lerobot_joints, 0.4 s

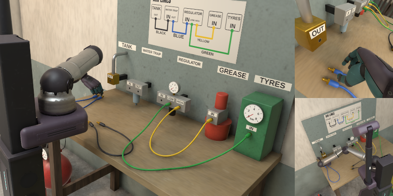R joints -38 85 58 50 82 -97 -12, 514 460 45, 40 12 -91, 28 -96 0, 16, tips 15 25 124, 15 69 125, 6 43 74, -10 40 66, -21 39 60. Torso joints 705. Base. Camera -359 -1001 684, 61 70 -36, 77 -64 6
{"j1.pos": -37.9, "j2.pos": 85.0, "j3.pos": 57.7, "j4.pos": 49.5, "j5.pos": 82.0, "j6.pos": -97.0, "j7.pos": -12.4, "grip.pos": 16, "thumb_x.pos": 15.0, "thumb_y.pos": 25.2, "thumb_z.pos": 124.1, "index_x.pos": 15.4, "index_y.pos": 68.8, "index_z.pos": 125.3, "middle_x.pos": 6.0, "middle_y.pos": 43.3, "middle_z.pos": 73.9, "ring_x.pos": -9.8, "ring_y.pos": 40.1, "ring_z.pos": 65.9, "little_x.pos": -21.2, "little_y.pos": 38.9, "little_z.pos": 59.6, "t1.pos": 705.1, "forward.pos": 0.0, "left.pos": 0.0, "turn_left.pos": 0.0}

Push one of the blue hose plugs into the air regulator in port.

{"j1.pos": -39.6, "j2.pos": 88.6, "j3.pos": 56.6, "j4.pos": 43.9, "j5.pos": 80.9, "j6.pos": -94.4, "j7.pos": -14.0, "grip.pos": 16, "thumb_x.pos": 15.2, "thumb_y.pos": 25.3, "thumb_z.pos": 124.1, "index_x.pos": 15.2, "index_y.pos": 69.2, "index_z.pos": 125.1, "middle_x.pos": 5.9, "middle_y.pos": 43.3, "middle_z.pos": 73.8, "ring_x.pos": -9.9, "ring_y.pos": 40.1, "ring_z.pos": 65.8, "little_x.pos": -21.0, "little_y.pos": 38.8, "little_z.pos": 59.7, "t1.pos": 705.1, "forward.pos": 0.1, "left.pos": 0.1, "turn_left.pos": 0.0}
